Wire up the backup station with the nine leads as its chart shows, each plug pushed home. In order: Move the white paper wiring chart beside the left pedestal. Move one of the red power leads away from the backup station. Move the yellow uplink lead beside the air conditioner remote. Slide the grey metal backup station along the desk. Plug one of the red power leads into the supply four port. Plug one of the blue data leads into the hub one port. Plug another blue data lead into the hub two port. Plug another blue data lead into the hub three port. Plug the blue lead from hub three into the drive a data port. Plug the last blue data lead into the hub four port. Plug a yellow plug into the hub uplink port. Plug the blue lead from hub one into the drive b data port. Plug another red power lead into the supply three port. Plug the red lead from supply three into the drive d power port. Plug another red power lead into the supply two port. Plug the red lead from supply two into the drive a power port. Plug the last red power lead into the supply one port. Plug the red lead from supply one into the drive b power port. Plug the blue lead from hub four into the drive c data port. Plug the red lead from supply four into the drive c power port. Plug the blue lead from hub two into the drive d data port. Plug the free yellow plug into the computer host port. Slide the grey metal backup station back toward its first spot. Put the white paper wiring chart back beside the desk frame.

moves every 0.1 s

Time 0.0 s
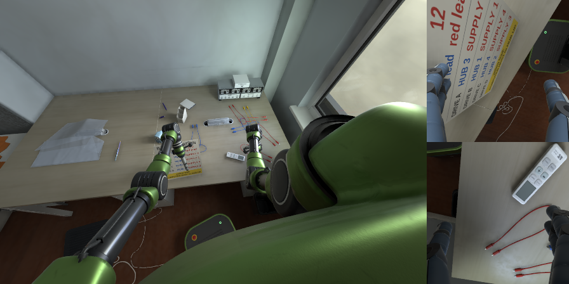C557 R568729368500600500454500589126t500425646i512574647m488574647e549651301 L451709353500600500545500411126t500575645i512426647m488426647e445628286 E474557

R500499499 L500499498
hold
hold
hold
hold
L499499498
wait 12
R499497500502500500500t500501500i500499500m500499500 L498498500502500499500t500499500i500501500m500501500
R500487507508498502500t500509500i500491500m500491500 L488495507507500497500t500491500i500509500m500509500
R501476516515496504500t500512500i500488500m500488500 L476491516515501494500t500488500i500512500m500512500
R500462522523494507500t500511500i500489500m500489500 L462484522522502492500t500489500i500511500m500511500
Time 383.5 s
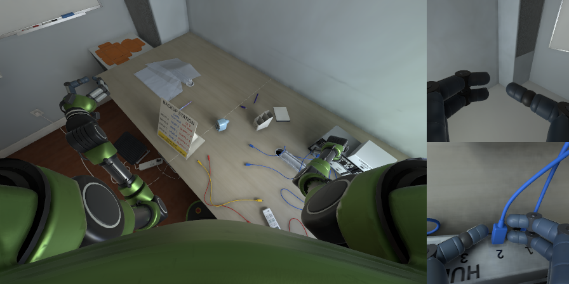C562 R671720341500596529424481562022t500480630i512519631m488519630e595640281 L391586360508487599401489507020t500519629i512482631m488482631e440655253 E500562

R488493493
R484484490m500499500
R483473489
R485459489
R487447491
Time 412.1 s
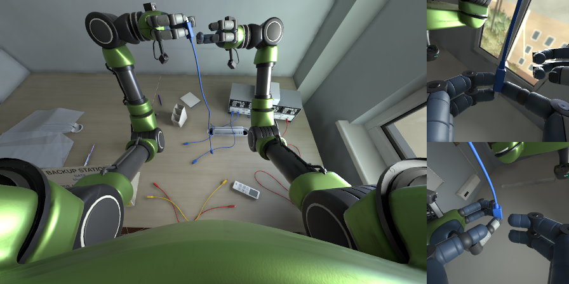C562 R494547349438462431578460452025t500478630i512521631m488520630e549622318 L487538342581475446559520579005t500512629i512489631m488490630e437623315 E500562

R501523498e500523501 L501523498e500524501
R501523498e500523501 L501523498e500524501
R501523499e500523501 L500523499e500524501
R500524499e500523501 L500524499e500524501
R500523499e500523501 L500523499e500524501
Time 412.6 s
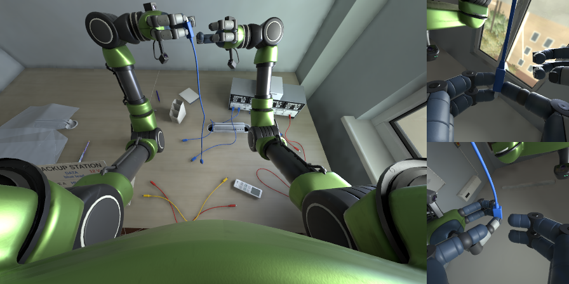C562 R494547350438462431578460452025t500478630i512521631m488520630e549620318 L487538342581475446559520579005t500512629i512489631m488490630e437622315 E500562

R500520498e500522502 L500520498e500522503
R501514498e500516504 L501513498e500516504
hold
L501501499
hold
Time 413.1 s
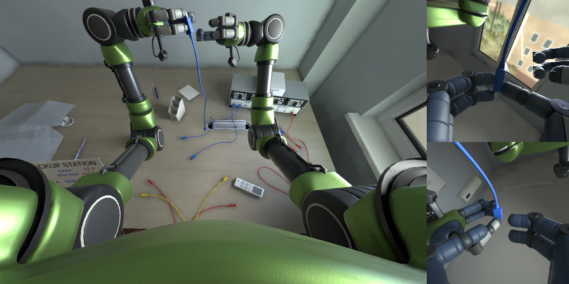C562 R494545349438462431578460452025t500478630i512521631m488520630e549620319 L487536342581475446559520579005t500512629i512489631m488490630e437622316 E500562

R500500498
Li500505497
hold
hold
hold
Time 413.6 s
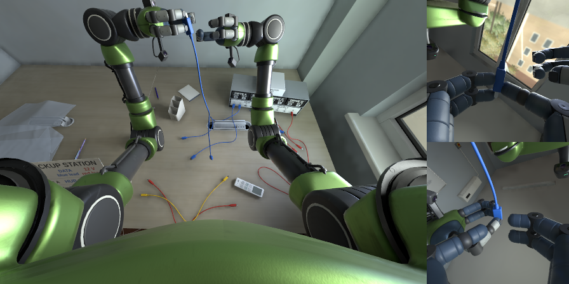C562 R494545349438462431578460452025t500478630i512521631m488520630e549621319 L487537342581475446559520579005t500512629i512489631m488490630e437622316 E500562

L500500498
hold
hold
hold
hold
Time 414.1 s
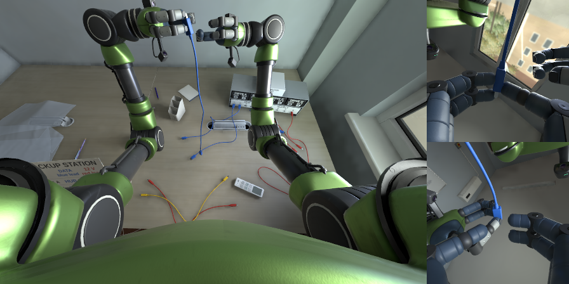C562 R494545349438462431578460452025t500478630i512521631m488520630e549621319 L487537342581475446559520579005t500512629i512489631m488490630e437622316 E500562

hold
hold
hold
R493495492502497499500
R486491486504495498500
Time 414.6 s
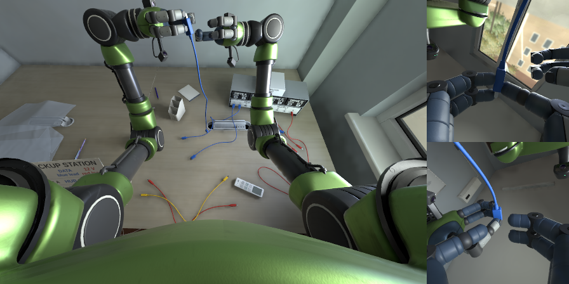C562 R493544348439463430579461453025t500478630i512521631m488520630e548620319 L487537342581475446559520579005t500512629i512489631m488490630e437622316 E500562

R482489482505495498500
R483490482505496499500
R487493484503497499500
R491494487
R494495490
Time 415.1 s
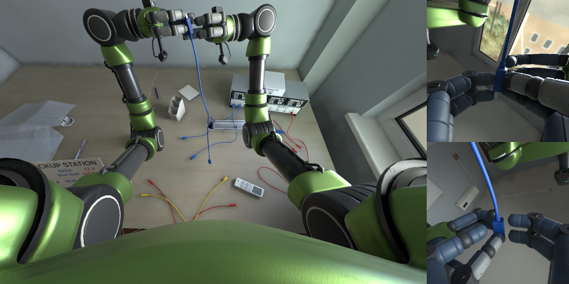C562 R487541342442468425580461455025t500478630i512521631m488520630e543618321 L487537342581475446559520579005t500512629i512489631m488490630e437622316 E500562

R496496492
R497497494
R499499496
hold
hold
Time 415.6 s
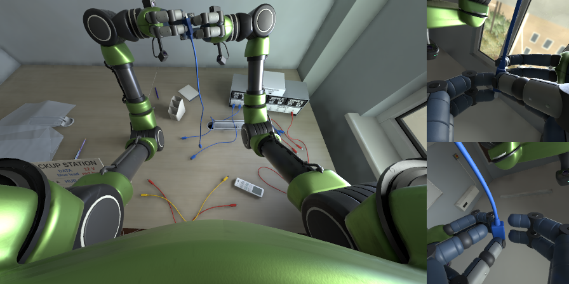C562 R486540340443468425581461455025t500478630i512521631m488520630e542618320 L487537342581475446559520579005t500512629i512489631m488490630e437622316 E500562

hold
hold
Rt500506500i500495500m500495500
hold
Ri500495500m500495500
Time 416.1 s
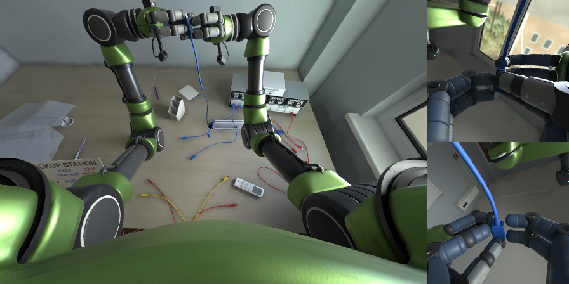C562 R486540340443468425580461455016t500483630i512517631m488516630e542618320 L487537342581475446559520579005t500512629i512489631m488490630e437622316 E500562

Rt500506500i500495500m500495500
Rt500506500i500495500m500495500
Rt500500499i500495500m500501500
Rt500502498i500499499m500498499
Rt500505496i500498498m500496498
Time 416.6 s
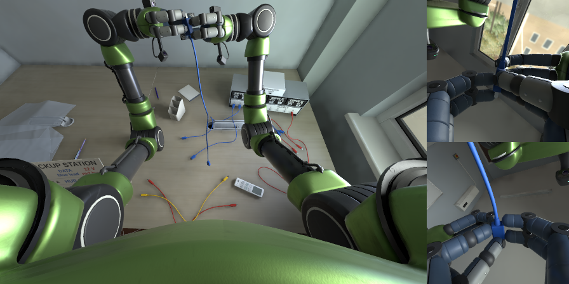C562 R486540340443468425581461455013t500485630i512514631m488515631e542618320 L487537342581475446559520579005t500512629i512489631m488491630e437622316 E500562

Rt500507496i500497497m500495497
hold
hold
hold
hold
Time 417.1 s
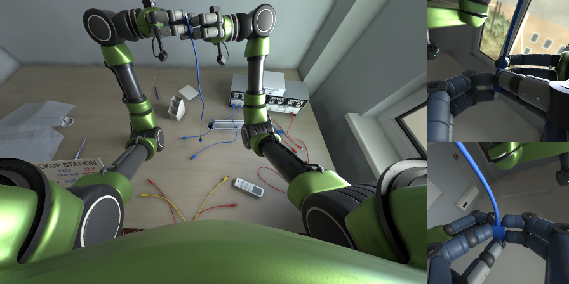C562 R486540340443468425581461455011t500486629i512514630m488514630e542618320 L487537342581475446559520579005t500512629i512489631m488491630e437622316 E500562

hold
Rt500506497i500496498m500495498
hold
hold
hold
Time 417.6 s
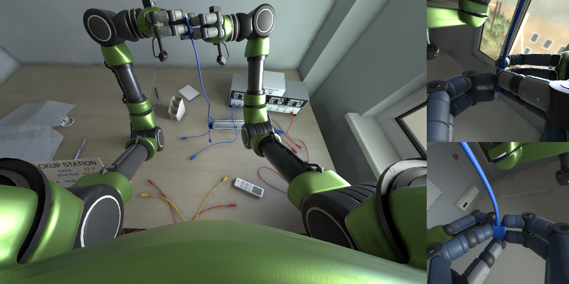C562 R486540340443468425581461455011t500486629i512514630m488514630e542618320 L487537342581475446559520579005t500512629i512489631m488491630e437622316 E500562

hold
hold
hold
hold
hold
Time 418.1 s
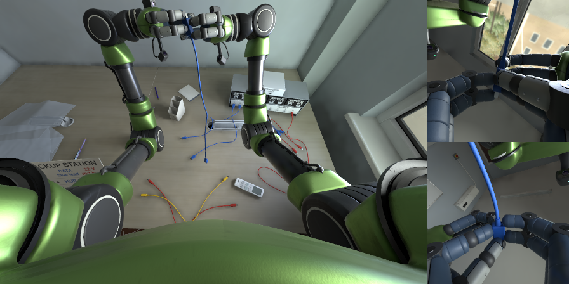C562 R486540340443468425581461455011t500486629i512514630m488514630e542618320 L487537342581475446559520579005t500512629i512489631m488491630e437622316 E500562

hold
hold
hold
hold
Rt500509495i500494497m500492496 Lt500497499i500503499m500502499
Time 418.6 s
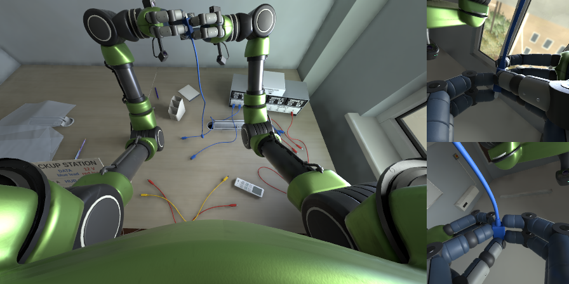C562 R486540340443468425581461455011t500486629i512514630m488514630e542618320 L487537342581475446559520579005t500512629i512489631m488491630e437622316 E500562

Rt500510494i500492497m500491496 Lt500499500i500501500m500501500
Rt500510494i500492496 Lt500502500i500498500m500499500
Lt500503500i500497500m500497500
Lt500504500i500496500m500496500
Lt500506500i500494500m500493500
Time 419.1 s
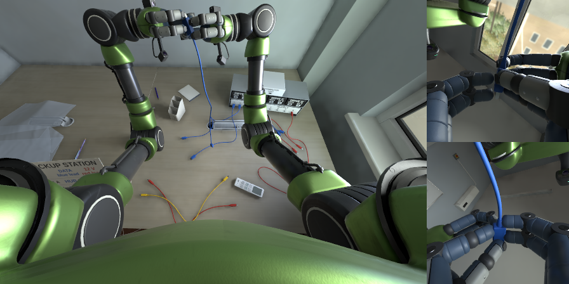C562 R486540340443468425580461455009t500488628i512512629m488514630e542618320 L487537342581475446559520579012t500516630i512486631m488487630e437622316 E500562

hold
hold
Lt500501500
hold
L496501502t500499500
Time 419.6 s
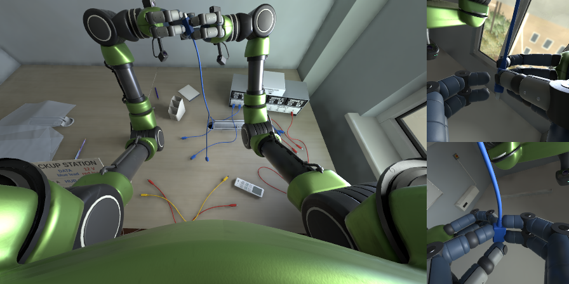C562 R486540340443468425581461455009t500488628i512512629m488514631e542618320 L487537342581475446559520579021t500520630i512482631m488482630e437622316 E500562

L488503507
L478507513500498501500
L470511518500496501500
L462518518501490502500
L456526516502482504500
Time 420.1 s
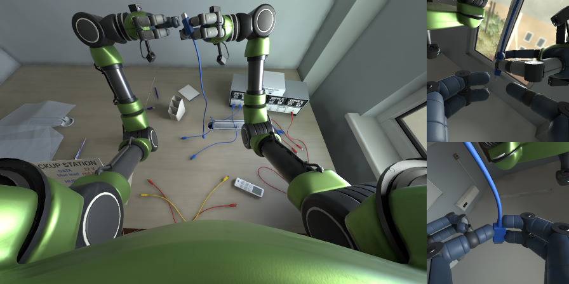C562 R486540340442468425580461455009t500488628i512512629m488514631e542618320 L475542349585477453552521583020t500519630i512482631m488482630e431623315 E500562

R502495497501500500500 L452532512502473506500
R505487496503499501500 L450536509502466507500
R510478495505499501500 L451536508501462507500
R514472494507498501500 L452535509501460505500
R517466493507498501500 L454531511502459503500
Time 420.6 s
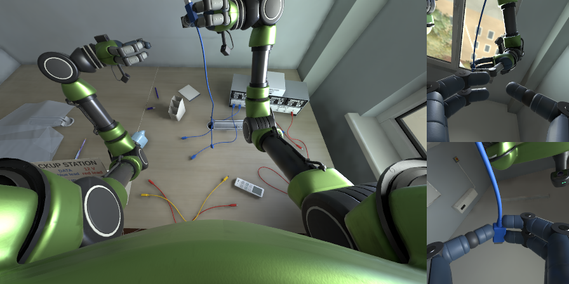C562 R489533339444472422582465454009t500488628i512512629m488514631e543613324 L452559355599486505498521598020t500519630i512482631m488482630e419635298 E500562

R519462492508497501500 L455528513503459502500
R522460490509498500500 L455524515503459501500
R526462488510499500500 L453522517504459500500
R531468486510500500500 L450522516505459500500
R536478484510502499500 L447522514506458501500
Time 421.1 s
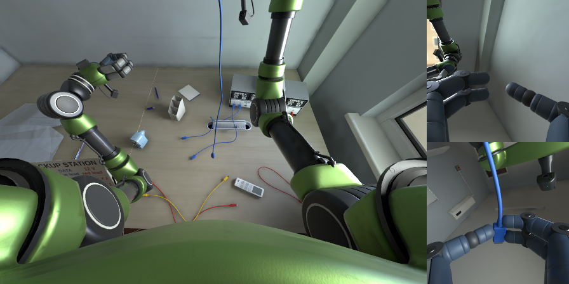C562 R498518335446483418583471451009t500488628i512512629m488514630e548599332 L432569363580485558444517581020t500519630i512482631m488482630e424647278 E500562

R540487483510504499500 L444523509506459503500
R542494482511505499500 L442524503506459506500
R541497481511506498500 L442525495505461509500
R539499482511508498500 L445525489504463512500
R535499483510509498500 L452523485503468514500
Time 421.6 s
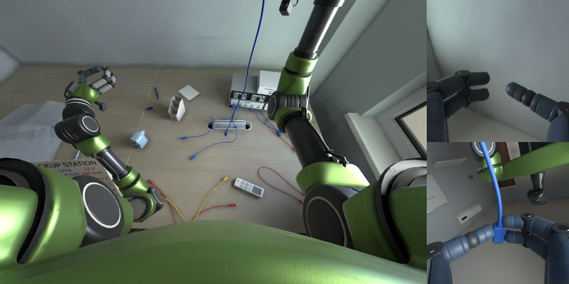C562 R516515328438498422577478440009t500488628i512512629m488514630e563594335 L404580365533485593406503534020t500519630i512482631m488482630e435654261 E500562

R531499485509509498500 L460519483501473514500
R527499486509509498500 L473514486500481511500
R525499488509510498500 L486507492500489506500
R523499488508510498500
R522499489508509498500 L499500499
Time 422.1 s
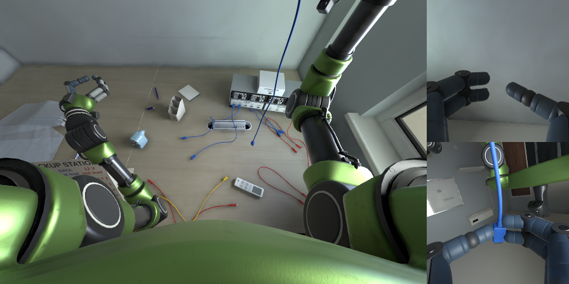C562 R529515323426511434565486425009t500488628i512512629m488514630e578592333 L392586360509487599401488507020t500519630i512482631m488482630e440655253 E500562

R517499491506507499500
R509499494504504499500
hold
hold
hold
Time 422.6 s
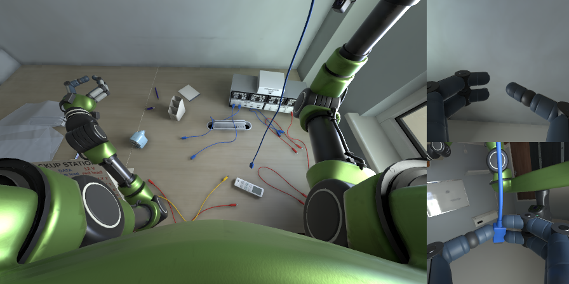C562 R532515321423515438561489421009t500488628i512512629m488514630e584590332 L392586360509487599401489507020t500519630i512482631m488482630e440655253 E500562

hold
hold
hold
hold
hold
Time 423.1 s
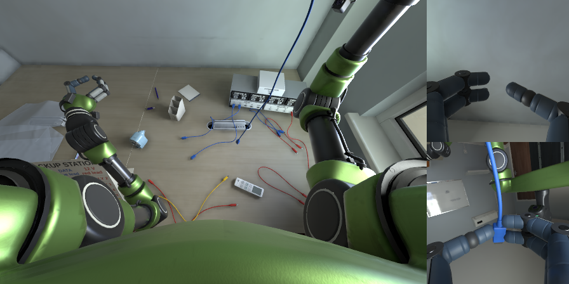C562 R532515321423515438561489421009t500488628i512512629m488514630e584590332 L392586360509487599401489507020t500519630i512482631m488482630e440655253 E500562

hold
hold
hold
hold
hold
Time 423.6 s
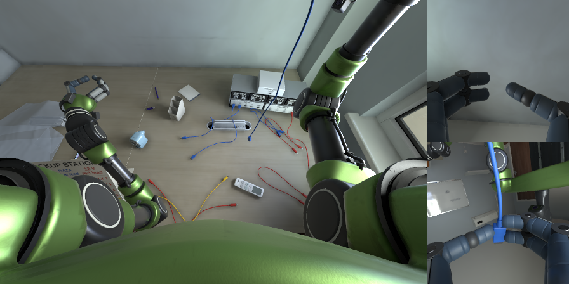C562 R532515321423515438561489421009t500488628i512512629m488514630e584590332 L392586360509487599401489507020t500519630i512482631m488482630e440655253 E500562

hold
hold
hold
hold
hold
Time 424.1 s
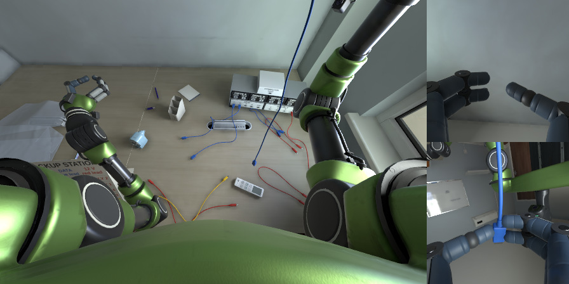C562 R532515321423515438561489421009t500488628i512512629m488514630e584590332 L392586360509487599401489507020t500519630i512482631m488482630e440655253 E500562

hold
hold
hold
hold
hold
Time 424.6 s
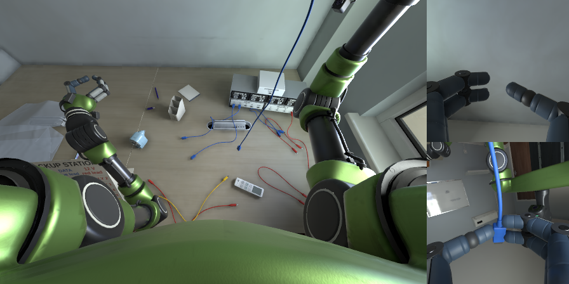C562 R532515321423515438561489421009t500488628i512512629m488514630e584590332 L392586360509487599401489507020t500519630i512482631m488482630e440655253 E500562

hold
hold
hold
hold
hold
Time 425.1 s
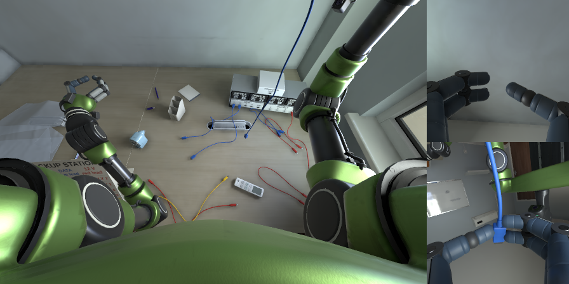C562 R532515321423515438561489421009t500488628i512512629m488514630e584590332 L392586360509487599401489507020t500519630i512482631m488482630e440655253 E500562

hold
hold
hold
hold
hold
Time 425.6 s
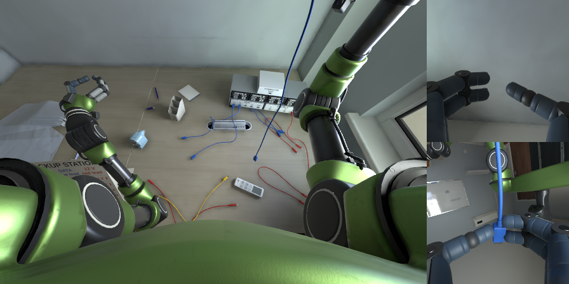C562 R532515321423515438561489421009t500488628i512512629m488514630e584590332 L392586360509487599401489507020t500519630i512482631m488482630e440655253 E500562

hold
hold
hold
hold
hold
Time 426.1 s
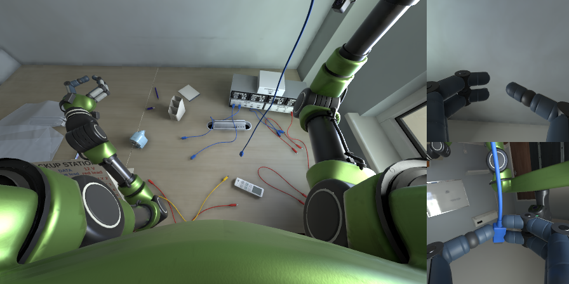C562 R532515321423515438561489421009t500488628i512512629m488514630e584590332 L392586360509487599401489507020t500519630i512482631m488482630e440655253 E500562

hold
hold
hold
hold
hold
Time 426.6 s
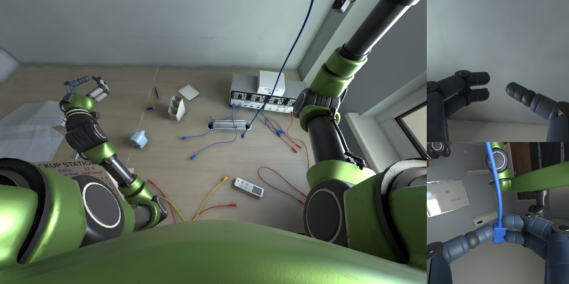C562 R532515321423515438561489421009t500488628i512512629m488514630e584590332 L392586360509487599401489507020t500519630i512482631m488482630e440655253 E500562

hold
hold
hold
hold
hold
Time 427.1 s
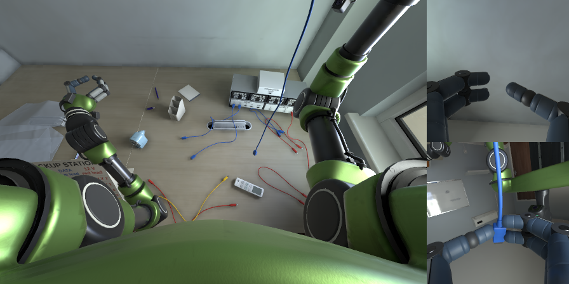C562 R532515321423515438561489421009t500488628i512512629m488514630e584590332 L392586360509487599401489507020t500519630i512482631m488482630e440655253 E500562

hold
hold
hold
hold
hold
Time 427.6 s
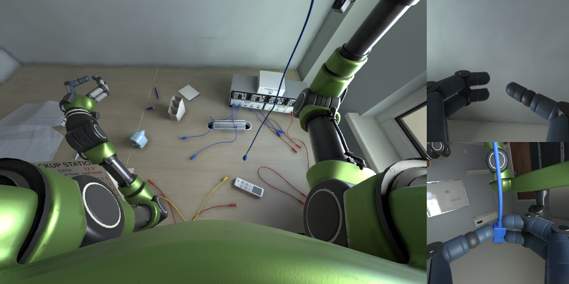C562 R532515321423515438561489421009t500488628i512512629m488514630e584590332 L392586360509487599401489507020t500519630i512482631m488482630e440655253 E500562

hold
hold
hold
hold
hold
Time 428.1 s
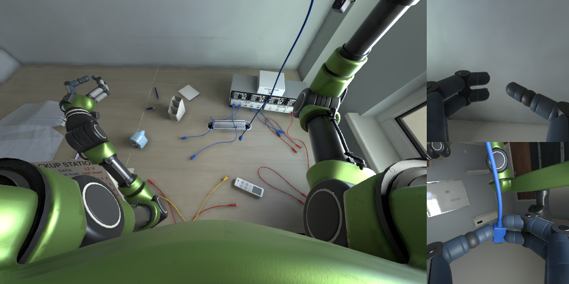C562 R532515321423515438561489421009t500488628i512512629m488514630e584590332 L392586360509487599401489507020t500519630i512482631m488482630e440655253 E500562

R500513499498500501500
R501527499495500502500
R501543499492500503500
R501551499489500503500
R500558500486500504500
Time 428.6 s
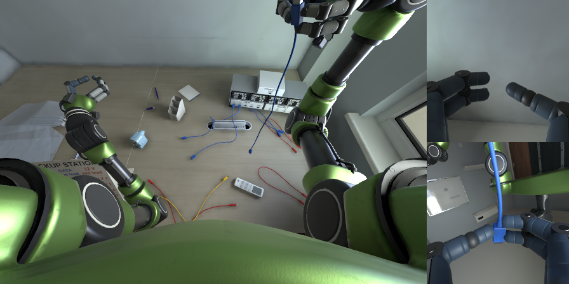C562 R533531321422505437561483423009t500488628i512512629m488514630e582606326 L392586360509487599401489507020t500519630i512482631m488482630e440655253 E500562

R500562500483500505500
R501564503479499507500
R502565507476499508500
R504565515472499509500
R506565524469499509500
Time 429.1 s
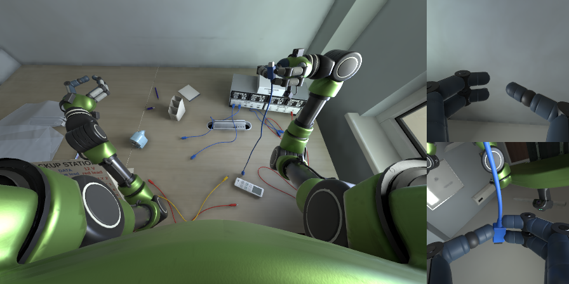C562 R534559326424472441565463434009t500488628i512512629m488514630e574636302 L392586360509487599401489507020t500519630i512482631m488482630e440655253 E500562

R507564532468500508500
R508563536470503506500
R508557535476509500500
R508551533483516492500
R508544531489522483500
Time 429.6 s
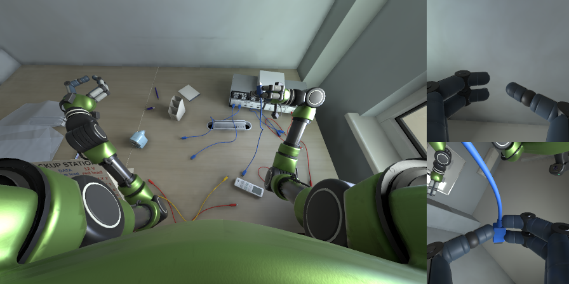C562 R537585342419452467558440444009t500488628i512512629m488514631e569647283 L392586360509487599401489507020t500519630i512482631m488482630e440655253 E500562

R509541530493525476500
R509539531495527472500
R510539533495528470500
R510541536494527469500
R510543538493526468500
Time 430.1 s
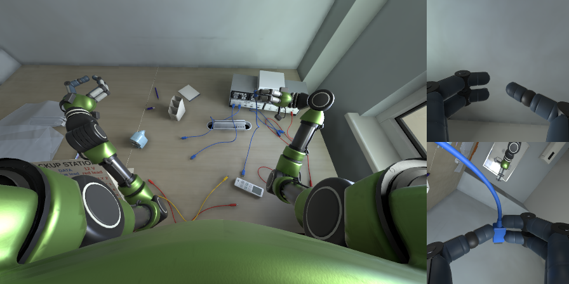C562 R540603357401487504507422437009t500488628i512512629m488514630e570648280 L392586360509487599401489507020t500519630i512482631m488482630e440655253 E500562

R510545540492525468500
R511547541491525468500
R511548543489524468500
R510549545487522467500
R509549546486521467500
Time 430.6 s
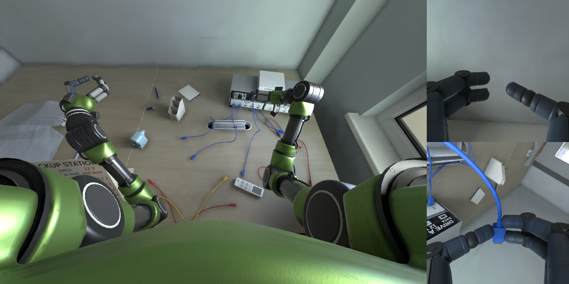C562 R545626378415538537448426458009t500488628i512512629m488514630e567647285 L392586360509487599401489507020t500519630i512482631m488482630e440655254 E500562

R508549546484519467500
R508548546483517467500
R507545545481515466500
R506541542481513467500
R504538536481511470500
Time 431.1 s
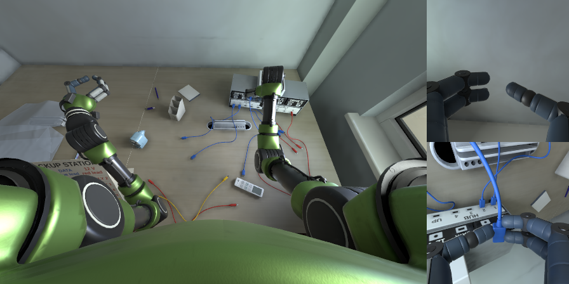C562 R550649399457582537410456492009t500488628i512512629m488514630e557638301 L392586360509487599401489507020t500519630i512482631m488482630e440655253 E500562

R502538527484507476500
R500540518488504483500
R500546509493502490500
R500551503497501495500
R500552500
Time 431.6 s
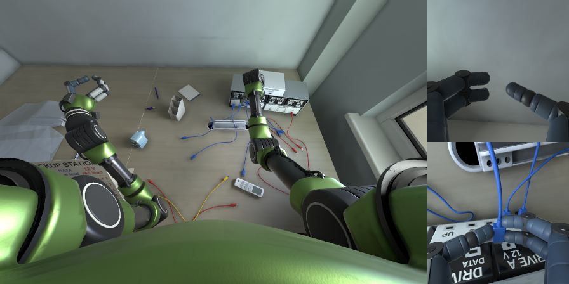C562 R552672407482595524402480504009t500488628i512512629m488514630e552631310 L392586360509487599401489507020t500519630i512482631m488482630e440655253 E500562

R500549499
R500543498
R500535498
R500522498
hold
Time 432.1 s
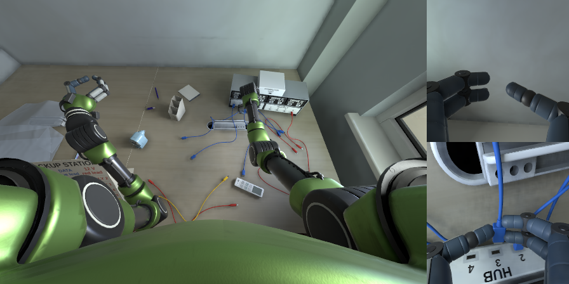C562 R552688406482595524402480504009t500488628i512512629m488514630e552633307 L392586360509487599401489507020t500519630i512482631m488482630e440655253 E500562

hold
R500499499
hold
R500499500500500499500t500511493i500492496m500490495
R502498506500499495500t500513491i500490495m500489494
R504497511500499492500t500514491m500488494
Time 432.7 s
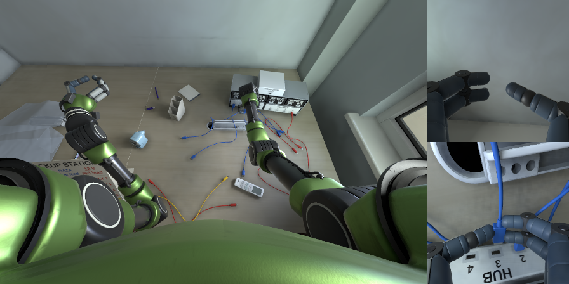C562 R552688408485596524401484503008t500488627i512513629m488514630e551633308 L392586360509487599401489507020t500519630i512482631m488482630e440655253 E500562

R504497514500499493500
R504499512t500513492
R503499510
R502499507501500499500
R501501504
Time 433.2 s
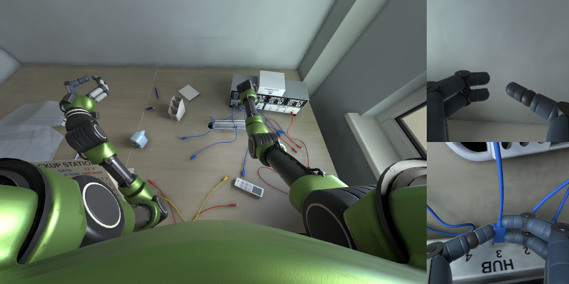C562 R553688413490596524401488503008t500488627i512513630m488514630e550627314 L392586360509487599401489507020t500519630i512482631m488482630e440655253 E500562

R501504502
hold
R501501501
R501500501
R501499502
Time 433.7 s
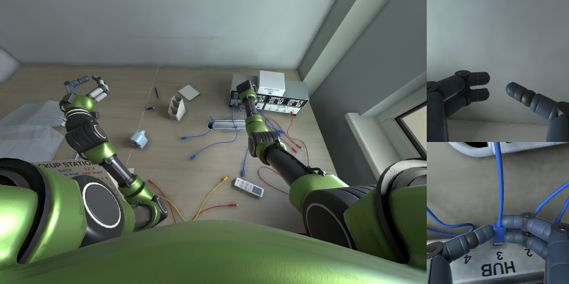C562 R553689414490596525401489503008t500488627i512513630m488514630e550626315 L392586360509487599401489507020t500519630i512482631m488482630e440655253 E500562

R501499503
R501499504
R501499505
R501498506
R502498507
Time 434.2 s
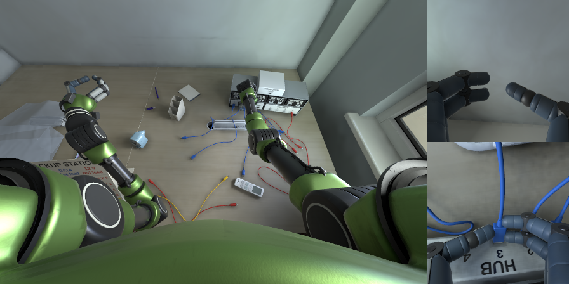C562 R554689416490596524401489503008t500488627i512513629m488514631e550624317 L392586360509487599401489507020t500519630i512482631m488482630e440655254 E500562

R502498508
R502498509
R502498510
R502498509
R502498510
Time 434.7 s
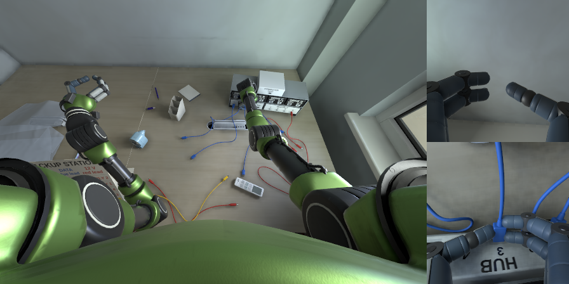C561 R554689418490597524401489503008t500489627i512513629m488514631e550621320 L392586361509487599401489507020t500519630i512482631m488482630e440655254 E500562

hold
hold
hold
R502498506
R501498502
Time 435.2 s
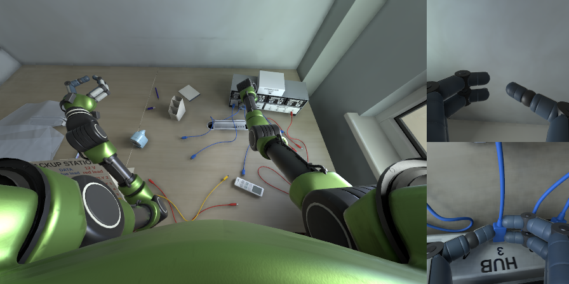C561 R554689418490596524401489502008t500489627i512513629m488514630e550621320 L392586361509487599401489507020t500519630i512482631m488482630e440655255 E500562

R500498499
R499498496
R499498496
R499498496
hold
